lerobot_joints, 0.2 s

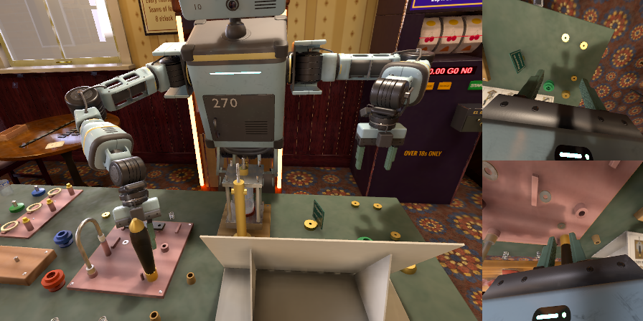R joints 100 43 -105 93 -114 45 -148, 576 -202 826, 37 21 -90, -49 87 0, 26. L joints 117 89 -100 127 88 -87 38, 345 420 962, 0 0 -100, 0 100 0, 70. Torso joints 453. Base. Camera 1042 137 1346, -87 -13 -47, -12 99 -5
{"right_j1.pos": 100.2, "right_j2.pos": 42.7, "right_j3.pos": -105.5, "right_j4.pos": 93.2, "right_j5.pos": -114.1, "right_j6.pos": 45.3, "right_j7.pos": -148.1, "right_grip.pos": 24, "left_j1.pos": 116.8, "left_j2.pos": 88.8, "left_j3.pos": -100.0, "left_j4.pos": 126.5, "left_j5.pos": 87.7, "left_j6.pos": -86.7, "left_j7.pos": 37.8, "left_grip.pos": 63, "t1.pos": 453.3, "forward.pos": 0.0, "left.pos": 0.0, "turn_left.pos": 0.0}

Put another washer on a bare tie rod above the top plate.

{"right_j1.pos": 97.7, "right_j2.pos": 39.8, "right_j3.pos": -105.6, "right_j4.pos": 88.4, "right_j5.pos": -114.5, "right_j6.pos": 43.1, "right_j7.pos": -149.0, "right_grip.pos": 24, "left_j1.pos": 116.8, "left_j2.pos": 88.8, "left_j3.pos": -100.0, "left_j4.pos": 126.5, "left_j5.pos": 87.7, "left_j6.pos": -86.7, "left_j7.pos": 37.8, "left_grip.pos": 63, "t1.pos": 453.3, "forward.pos": 0.0, "left.pos": 0.0, "turn_left.pos": 0.0}
